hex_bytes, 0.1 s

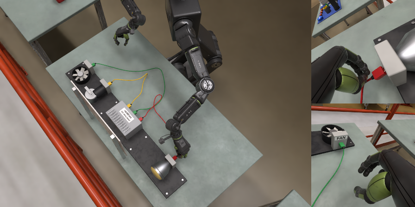R -279 1612 1153, -12 95 -29, -98 -6 20, 30, tips 15 24 124, 23 69 125, 6 69 125, -10 40 66, -22 39 60. L 76 1723 440, -13 98 -12, -68 0 73, 0, tips 15 -48 119, 23 -54 123, 6 -54 122, -10 -43 56, -22 -42 51. Base. Camera 1787, -3 91 41, 100 3 0

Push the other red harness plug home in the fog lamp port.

800800800800800800B0A8008008008008008008008008008008008008008008007F48027FD800800800FAA7FF7D57FB8008008007FF81B80080680D83380180882F800800800
